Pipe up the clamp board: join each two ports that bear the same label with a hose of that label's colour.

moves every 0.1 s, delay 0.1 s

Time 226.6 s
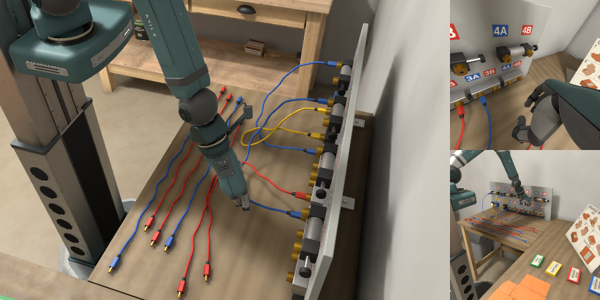C545 R505669386528591531520526405012t518528607i517566608m506543574e450539428

R477500478488486505500
R481503482489486505500
R486507487489486505500
R490510490490486505500
R493512493490486505500
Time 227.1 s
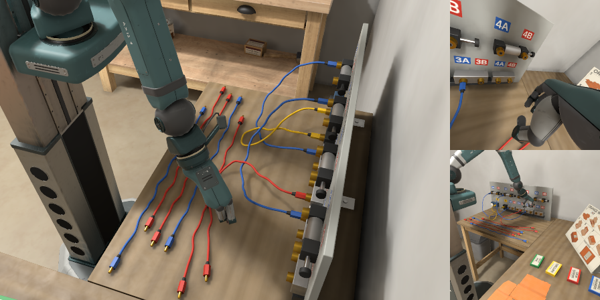C545 R494671376513598516543509410012t518528607i517566608m506543574e444539423

R495513495490485505500
R496514496490485506500
R496514496490486506500
R496514496489486505500
R495515497489486506500
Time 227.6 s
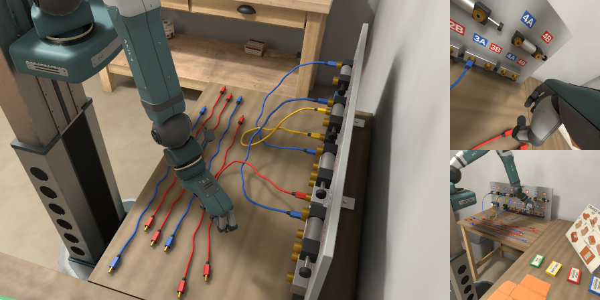C545 R491678373500600498566499425012t518528607i517566608m506543574e446544420

R495514497490486506500
R496514497489486506500
R496515497489486506500
R496515497489487507500
R495514497489487507500
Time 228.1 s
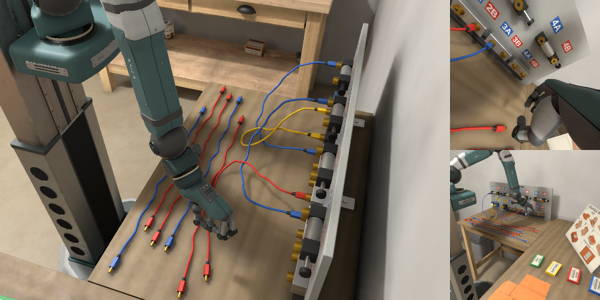C545 R488686370491597477584494445012t518528607i517566608m506543574e448551416

R495514497489487507500
R495515497489487507500
R495516497489488507500
R496517496489488507500
R496520497490490506500
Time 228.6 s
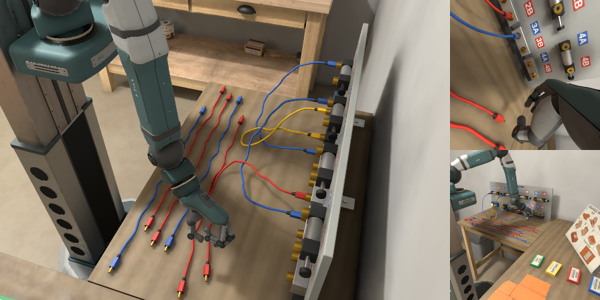C545 R485694368487588455595498468012t518528607i517566608m506543574e451559413

R497524499494494504500
R499524500
R500515500499499500500
R500505500
hold
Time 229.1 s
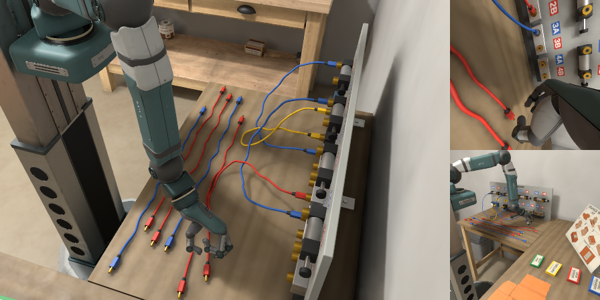C545 R484704366487584447597500475012t518528607i517566608m506543574e453570410

hold
hold
R501508500501498503500
R500516500501497505500
R500520500501496506500
R500520500501497505500
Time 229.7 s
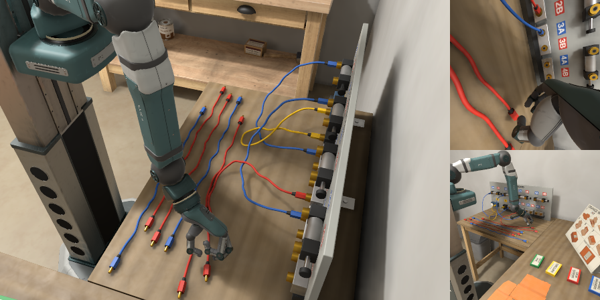C545 R484707367485584447597504478012t518528607i517566608m506543574e453573410

R501517500501498503500
R500514501
R500508500
R500503500
hold
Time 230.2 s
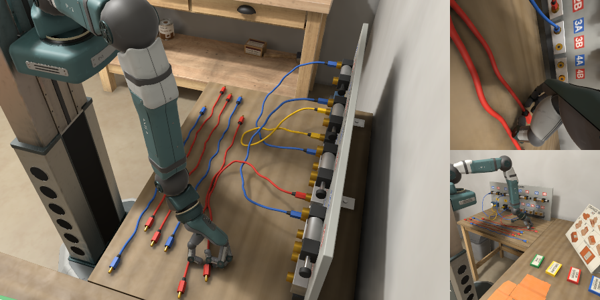C545 R484715366482583448598509481012t518528607i517566607m506543574e454580409

hold
R500502500t500505500i500496501
R500503500
Ri500496501
Ri501496501
Rt500502499i501495500
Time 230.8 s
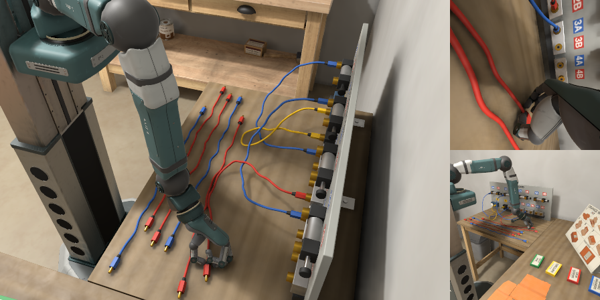C545 R485715366483583448598508481006t518532607i518563607m506543574e455580409

Rt500498499
Rt500497500i501495500
Ri500496500
Ri500496500
Rt500499500i500496501
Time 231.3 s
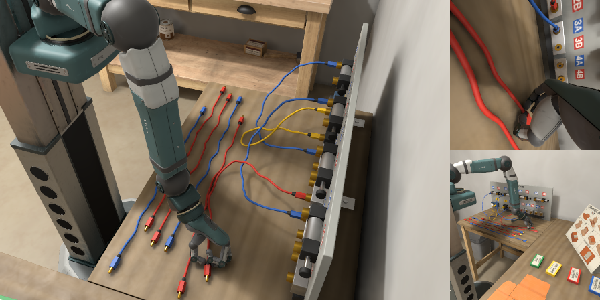C545 R485715366483584448598508481005t518531606i518558607m506543574e455580409

Ri500496501
Ri500496501
Ri501495500
Rt501506498i501495497m500500499
Rt502515493i503488492m500500497
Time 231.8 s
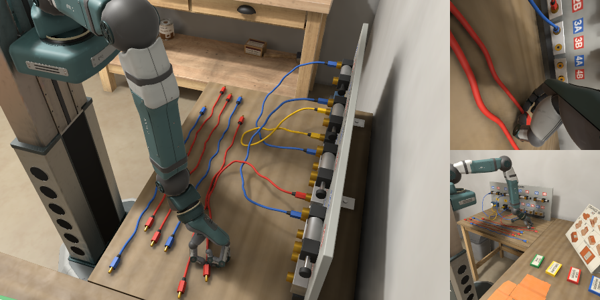C545 R485715366483584448598508481004t517530606i519554608m506543574e455580409

Rt503524487i504482486
Rt503525485i505480485m500500497
Ri505480485m500500497
Ri505479485m500500497
R498500501m500500497
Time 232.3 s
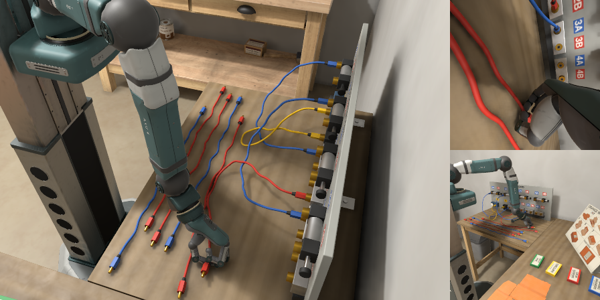C545 R485715366483584448598509481000t518536605i519552606m507543570e455580409

R498490503t503522486i505478484m500500497
R500478506500498501500
R504467510499495503500t503522486i505479484m500500497
R508465514499491506500t502518489i504482487m500500497
R513470516499488508500t501515492i503485490
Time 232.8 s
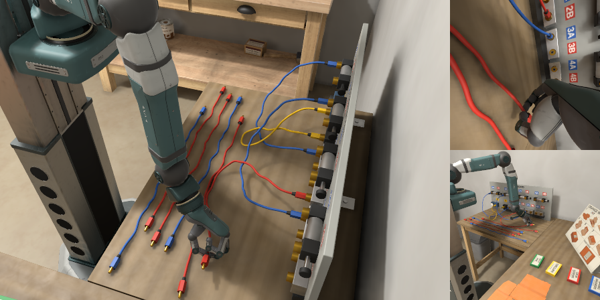C545 R485707369483583447598511485000t518536606i519552608m507543566e455571411

R516476517499486510500m500501498
R517478517499485510500t501513493i503486491
R516478517498484510500t501512494i503487492m500501499
R516478518498484510500
R517479518499484509500m500501500
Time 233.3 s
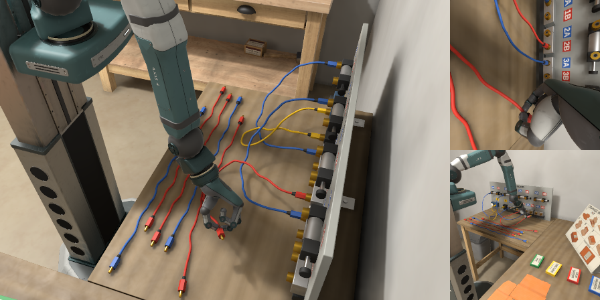C545 R493693378484579440596527510000t518535606i519552609m507544562e457557420

R517479518499485509500
R516479518499484509500
R516479518498484509500
R516478517498484508500
R517478517499484508500
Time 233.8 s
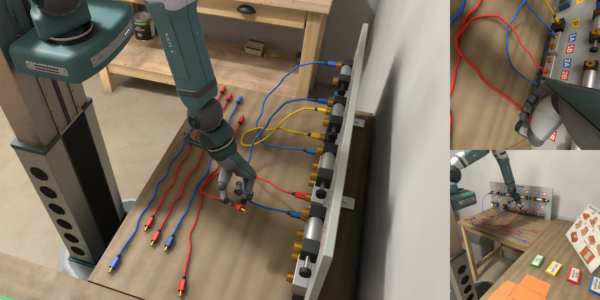C545 R502681387490574434583543536000t518535607i519552609m507545562e458547430

R517479518499484509500
R516480517499484509500
R516481515498484508500
R517483513498484508500
R517486511499484508500
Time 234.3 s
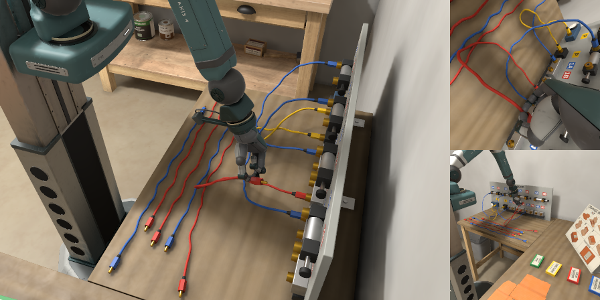C545 R511669396500571430560556557000t518535607i519552609m507545562e457539439

R517489508499484509500
R517492504499484508500t501515492i503486490
R521495501499484508500t502517490i504484488
R524498498500487507500t502519488i504482486
R525502495500493504500t503521486i505480483
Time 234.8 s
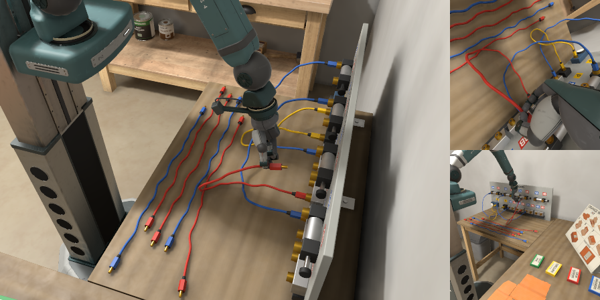C545 R522664399510571430531565570000t518535606i519552609m507545562e460540442

R522504494500497501500t503524484i505478481
R512502496t503525483i506477480
hold
R500500500t503521487i505480484
Rt502517490i504483488m500501498
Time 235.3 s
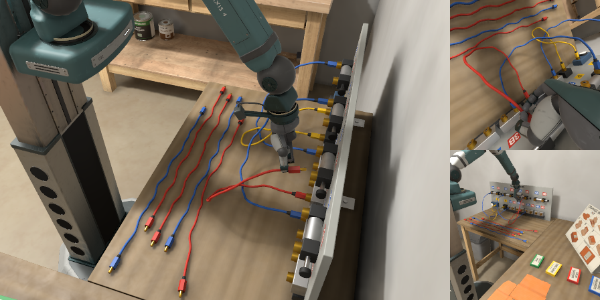C545 R530665397512571431524566572000t518536606i519552609m507545562e464546441

Rt501513493i503486491
Ri503487491m500500499
Rt501513493m500499501
hold
hold
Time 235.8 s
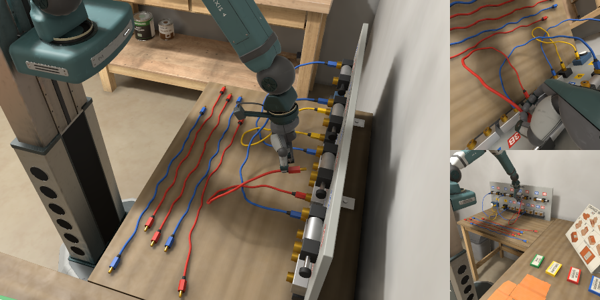C545 R530665397512571431524566571000t518536607i519552609m507546561e464546441

R500500500501501501500
R501500499502503503500
R502501499503504504500
R503502499504505505500
R503501499504505506500
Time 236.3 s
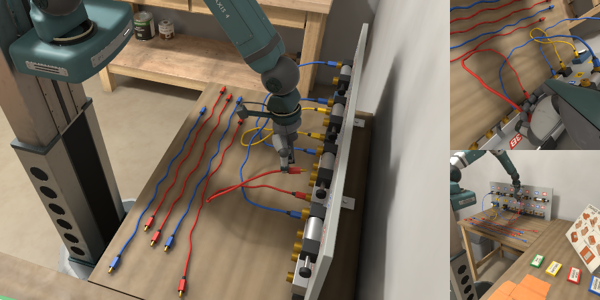C545 R530665397508573432524564572000t518536607i519552609m507545562e465548440

R502501499504505505500
R501500499502503503500
R500500499
hold
hold
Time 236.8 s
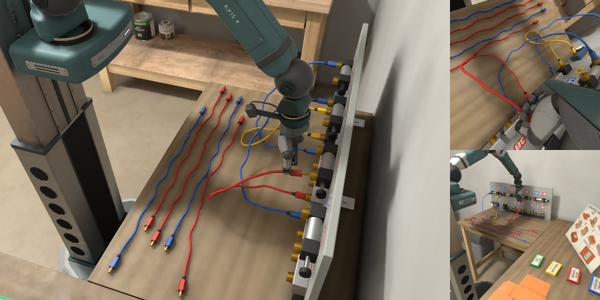C545 R531666397498577436525563574000t518536607i519552609m507545562e467552439

hold
R501500500
R502501499
R503501499
R504500499
R505499499
R505500498
